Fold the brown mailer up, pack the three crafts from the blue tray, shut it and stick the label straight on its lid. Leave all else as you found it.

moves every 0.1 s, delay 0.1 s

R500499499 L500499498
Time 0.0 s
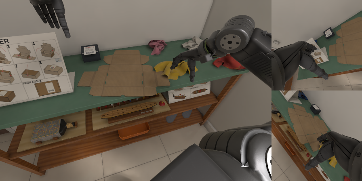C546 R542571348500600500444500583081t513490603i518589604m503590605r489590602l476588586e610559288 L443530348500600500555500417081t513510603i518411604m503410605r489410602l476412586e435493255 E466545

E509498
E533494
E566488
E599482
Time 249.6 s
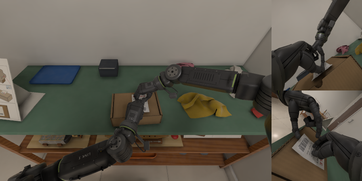C546 R503611345476597499403476496008t514529604i520550605m505550605r492533556l482533550e588554302 L505604332533558574485581444031t513490604i513431605m505464562r491466555l482468550e416615266 E500546

hold
Rt498490502
hold
L500501500
Rt498490503
hold
Rt497490502
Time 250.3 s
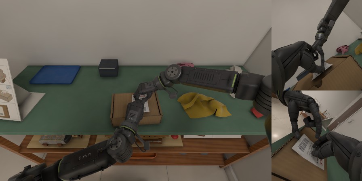C546 R503611345476597499403476496008t513529604i520550605m505550605r492533556l482533550e588554302 L505604332533558574485581444031t513490604i513431605m505464562r491466555l482468550e416615266 E500546

Rt497490502 L499500500
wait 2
R500502499 L485494503
R500497498t497489501 L469487507e470484502
R500491493t497489501 L451479511499500501500e454473503
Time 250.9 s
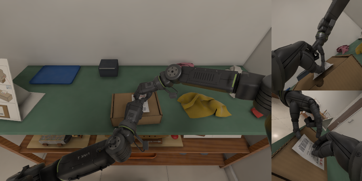C546 R503611345476597499403476496007t513530605i520550605m505550605r492533556l482533550e588554302 L503604333533558574485581443031t513490604i513431605m505464562r491466555l482468550e415615266 E500546

R501485487 L440475513497499503500e445463503
R501485479t499498500e511486493 L433473514492497507500e442452505
R502489475t501506499e512487492 L430472516488496512500e442441507
R501499477t502509499 L429473518484495515500e446433508
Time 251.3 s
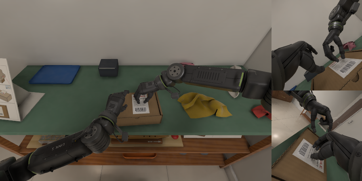C546 R503607341476597499403476496017t510520606i520550605m505550605r492533556l482533550e591551300 L484596337530563572483578439030t513490604i513431605m505464562r491466555l482468550e399604266 E500546

R502507482 L428474520482495518500
R501513488 L428474520481494519500
R501514493 L428474520480494519500
R501513496 L428474519480494519500
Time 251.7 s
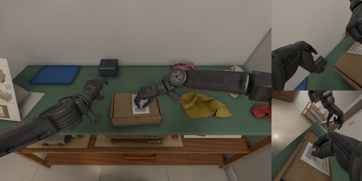C546 R503609335476597499403476496009t512528605i520550605m505550605r492533556l482533550e594550298 L461589343512580559473560425030t513490604i513431605m505464562r491466555l482468550e382583268 E500546

R500509498 L427474520480494519500
L428474520479494519500
R500504499 L428475520479494519500
Rt501499500 L428475521479494518500
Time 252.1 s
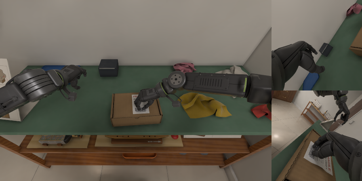C546 R504612335476597499403476496007t512530605i520550605m505550605r492533556l482533550e594552298 L436582350490591540468536412030t513490604i513431605m505464562r491466555l482468550e375566266 E500546

L429476521480494518500e503477514
R499500499 L429477521480494519500e504472516
R500494499 L429477521480494519500e505465518
R505479502t501498500e500498501 L428477521480494520500e509460520
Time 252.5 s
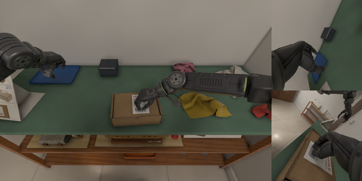C546 R504612335476597499403476496007t512530604i520550605m505550605r492533556l482533550e594552298 L413574356470594518470509405030t513490604i513431605m505464562r491466555l482468550e375558269 E500546

R514465506500501501500e510484493 L428477521480494520500e512453520
R536460513502504502500t499500500e522483482 L428477520480494520500e517447524
R557464519504507503500t500501500e532487472 L428476520481494520500e522447525
R575472524506509503500e539497464 L427476520481493521500e530452530
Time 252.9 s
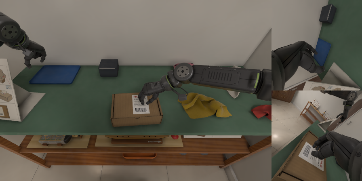C546 R510602338475597501403475498009t513528604i520550605m505550605r492533556l482533550e597548295 L390568363451587495476481405030t513490604i513431605m505464562r491466555l482468550e378544274 E500546

R585478526506511504500e538503461 L431476519483494520500e535460534
R589482527507511504500e533505462 L450481513488495516500e530471527
R589484527507512504500e528507465
R584485526507511504500e520505472 L489494502
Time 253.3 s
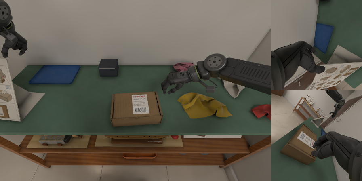C546 R535595347471595510405470507008t513529604i520550605m505550605r492533556l482533550e609547283 L369561368437574477487461409030t513490604i513431605m505464562r491466555l482468550e387531283 E500546

R575487522506510503500
R552491515504507502500
hold
R511498503
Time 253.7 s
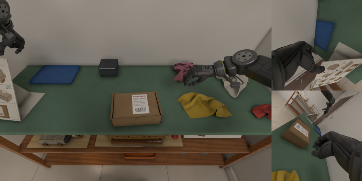C546 R557591354469593519407466515008t513529604i520550605m505550605r492533556l482533550e615549275 L367560368435572476489460409030t513490604i513431605m505464562r491466555l482468550e389529285 E500546

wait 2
L500499498
Lt500501500i500499500m500500501
Lt500505501i501494501m499499510r500500503l501500501
Lt500512501i503487501m499492527r500501520l501502512
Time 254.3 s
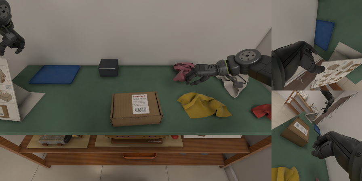C546 R559591354469593520407466516008t513529604i520550605m505550605r492533556l482533550e615549274 L367560368435572476489460409031t513490604i513431605m505464562r491466555l482468550e389529285 E500546

Lt500517499i504485500m498468539r498481542l499492532
Lt500515498i504487498m499450532r497453543l495466539
Lm499455516r499450527l492448525
Li501496499m500477502r500465506l495456506
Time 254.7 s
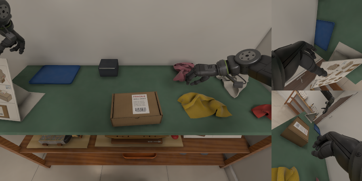C546 R559591354470593520407466516008t513529604i520550605m505550605r492533556l482533550e615549274 L367560368435572476489460409068t513506604i516415605m504437603r490450597l481461582e389529285 E500546

Lm500491500r501482498l499476496
Lm500497500r500491498l501489495
Lm500497500l500494497
Lt500497501m500500499r500500499l500498499
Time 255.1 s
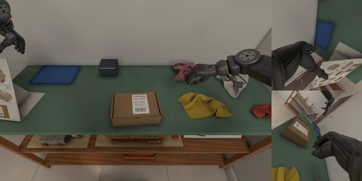C546 R559591354470593520407466516008t513529604i520550605m505550605r492533556l482533550e615549274 L367560368435572476489460409081t513510603i517411604m503411606r490412602l476415588e389529285 E500546

L496503498t500491501i500505501m500504500r500505500l500502501
L490509497m500505500r500506500e499500500
L484515496500501500500i500505500m500506500r500506500l500503501e497501498
L481517496t500495500i500506500m500505500r500506500l500501500
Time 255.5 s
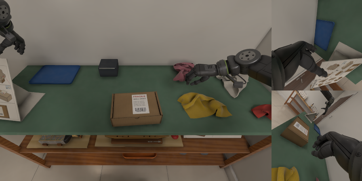C546 R559591354470593520407466516008t513529604i520550605m505550605r492533556l482533550e615549274 L366561368435572476489460409076t513503605i517415605m503414605r490415602l477415587e388529285 E500546

L481517495t500495500m500505500r500506500
L482516495t500494500i500506500m500505500r500506500l500503502
L484515495t500494500i500506500m500505500r500506500l500508504
L486513496t500494500i500506500m500505500r500506500l500513504
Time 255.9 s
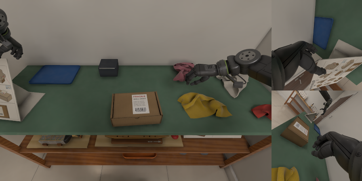C546 R559591354470593520407466516008t513529604i520550605m505550605r492533556l482533550e615549274 L360567367435572476488460409064t513497604i517421605m503420605r490422602l476416588e387530283 E500546

L489511496t500495500i500506500m500505500r500506500l500501500
L491510496t500495500i500506500m500505500r500505500l501500500
L492509496t500496500i500506500m500505500r500505500l500503500
L492508496t500496500i500505500m500505500r500505500l500509501
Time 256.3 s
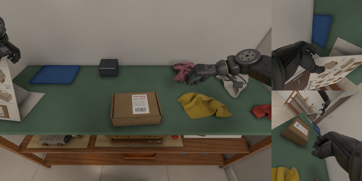C546 R559591354470593520407466516008t513529604i520550605m505550605r492533556l482533550e615549274 L356571366435572476488460409051t513491604i517429605m503426605r490429602l476422590e385533282 E500546

L493507496t500496500i500505500m500505500r500505500
L493507496t500496500i500505500m500505500r500505500l500506500
L495506496t500496500i500505500m500505500r500505500l500506500
L497503497t500496500i500505500m500505500r500504500l500506500
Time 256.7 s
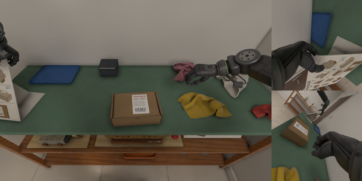C546 R559591354470593520407466516008t513529604i520550605m505550605r492533556l482533550e615549274 L354574365435572476488460409040t513486604i517435605m504432605r490435602l477432591e384534281 E500546

Lt500496500i500504500m500505500r500504500l500506500
Lt500496500i500504500m500505500r500504500l500506500
Lt500496500i500504500m500505500r500504500l500505500
Lt500496500i501504500m500505500r500504500l500505500
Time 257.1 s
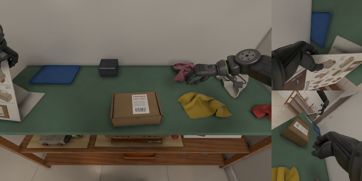C546 R559591354470593520407466516008t513529604i520550605m505550605r492533556l482533550e615549274 L353575365435572477488460409030t513482604i517441605m504438605r490441602l476440591e384534281 E500546

Lt500496500i501504500m500505500r500504500l501505500
Lt500496500i500504500m500505500r500504500l501505500
Lt500496500i500504500m500505500r500504500l500505500
Lt500496500i500504500m500505500r500504500l500504500
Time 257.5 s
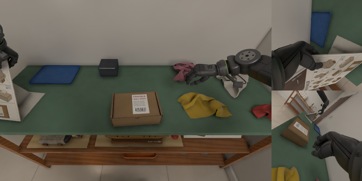C546 R559591354470593520407466516008t513529604i520550605m505550605r492533556l482533550e615549274 L353575365435572476488460409020t513478605i518446605m504445605r490445602l477446591e384534281 E500546

Lt500495500i500505500m500505500r500504500l500504500
Lt500495500i500505500m500505500r500504500l500504500
Lt500495500i500505500m500505500r500504500l500504500
Lt499500500i500505500m500505500r500504500l500505500
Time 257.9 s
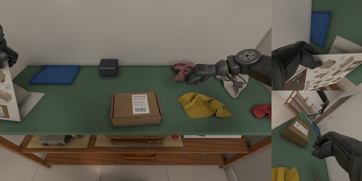C546 R559591354470593520407466516008t513529604i520550605m505550605r492533556l482533550e615549274 L353575365435572476488460409009t513473605i518451605m504451605r490450602l477451592e384534281 E500546

Li500505500m500505500r500504500
L500500499t500497499i500502500m500500499r500506500l500504500
Lt501488497i499504498m500502499r500504500l500501500
Lt502478492i499508496m500504498r500505500l501501500
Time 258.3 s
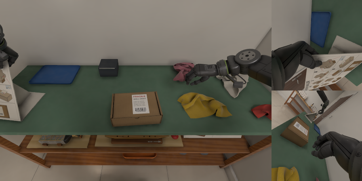C546 R559591354470593520407466516008t513529604i520550605m505550605r492533556l482533550e615549274 L353575365435572476488460409004t512472605i518456606m504456605r490455602l476456592e384534281 E500546

Lt504471487i499512494m500506497r500503498l501502499
Lr501505498
Lr501506497
L500500499500500500500r501505498
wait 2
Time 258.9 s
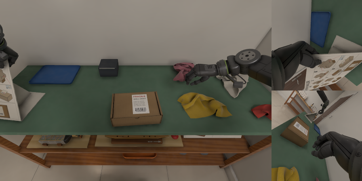C546 R559591354470593520407466516008t513529604i520550605m505550605r492533556l482533550e615549274 L353575365435572476488459410000t512469604i519459604m503457604r489457602l476456592e384534281 E500546

L507500502
L515500505501498500500
L526499508501497500500
L535499511501496500500
L540499511500495500500
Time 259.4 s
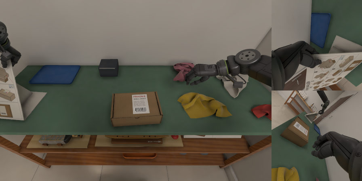C546 R559591354470593520407466516008t513529604i520550605m505550605r492533556l482533550e616549274 L356575366435572476489459409000t512469604i519459604m503457604r489457602l476456592e385534283 E500546

L543500512500495500500
L543500510500495500500e518494517
L543500510501496500500e519492517
L543499508501496500500e520488515
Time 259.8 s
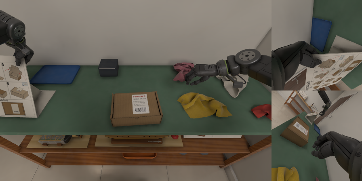C546 R559591354470593520407466516008t513529604i520550605m505550605r492533556l482533550e615549274 L369575370436572472494459409000t512469604i519459604m503457604r489457602l476456592e390533287 E500546

L544499507501496500500e520489514
L544499505e520489515
L544500504500497500500e521490514
L544500504e522490513
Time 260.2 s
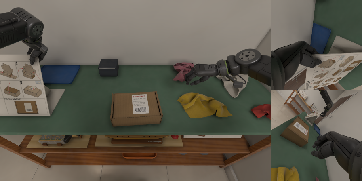C546 R559591354470593520407466516008t513529604i520550605m505550605r492533556l482533550e615549274 L383575373437572470497459409000t512469604i519459604m503457604r489457602l476456592e396529291 E500546

L544500503501497500500e523491514
L545499504e524491514
L544499503501498500500e527488514
L541500503500498500500e526492513
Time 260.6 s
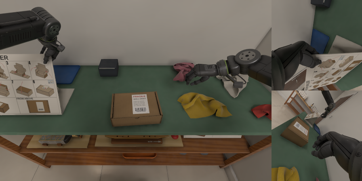C546 R559591354470593520407466516008t513529604i520550605m505550605r492533556l482533550e615549274 L397575374438572468500459409000t512469604i519459604m503457604r489457602l476456592e402526295 E500546

L536500502i497511494r501506497l502502499e524494512
L530500502
L524500501
L515500501i495512494l500502500
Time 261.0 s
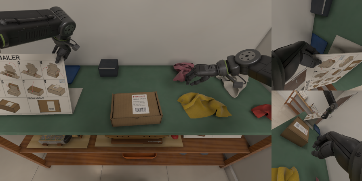C546 R559591354470593520407466516008t513529604i520550605m505550605r492533556l482533550e615549274 L409575375438571467501459409000t513469604i521460604m503457604r490457602l477456592e409523299 E500546

hold
hold
Li498511494l502503499
hold
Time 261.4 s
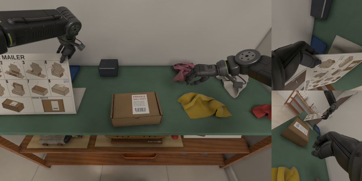C546 R559591354469593520407466516008t513529604i520550605m505550605r492533556l482533550e615549274 L413575375438572467501459409000t512469604i517459604m503457604r489457602l476456592e412523300 E500546

hold
Lt503486495i499505498m500502499r501503499l501502499
Lt499500500i500500501m500501500r500501500l499500500
Lt500501500i500499500m500499500r500499500l500499500
Lt500501500i500499500m500498500r500498500l500498500
Lt500501499i500498499m500497499r500497500l500498500
Lt501502500i500497500m500497500r500497500l500496500
Lt501508500i500489501m500491501r500493499l500491500
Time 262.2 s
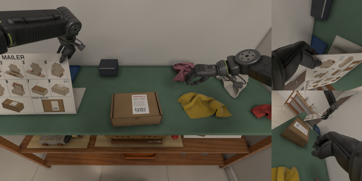C546 R559591354469593520407466516008t513529604i520550605m505550605r492533556l482533550e615549274 L413575375439572467501459409003t511472604i517457604m503455604r489454603l476454592e411523300 E500546

Lt501512500i500483501m500485501r500489500l500486500
Lt501515500i500480501m500483501r500485500l500482500
Lt500517500i500480500m500482501r500483500l501480500
Lt500511500m500486501r500487500l500488500
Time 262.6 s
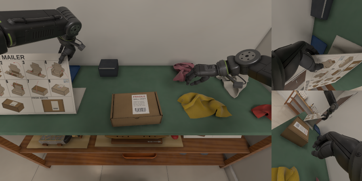C546 R559591354469593520407466516008t513529604i520550605m505550605r492533556l482533550e615549274 L413575375439572467501459409034t513485605i517438606m503439605r489441603l476437592e411523300 E500546

Lr500489500l502495499
Lr500493500l501498499
hold
hold
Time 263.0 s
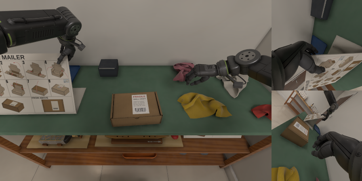C546 R559591354469593520407466516008t513529604i520550605m505550605r492533556l482533550e615549274 L413575375439572467501459409053t512493605i517428605m503428606r489428602l477427592e411523300 E500546

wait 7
L503496500
L508489503e514494503
L515481507e523492506
L522472510e532490509
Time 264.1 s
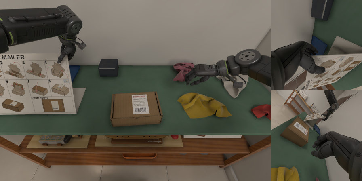C546 R559591354470593520407466516008t513529604i520550605m505550605r492533556l482533550e615549274 L414574376439572467501459409053t512494605i517428605m503428606r489427602l477426591e413523300 E500546

L529468509e538487508
L535467504e541482505
L540470494e536476498
L543475482e528470491
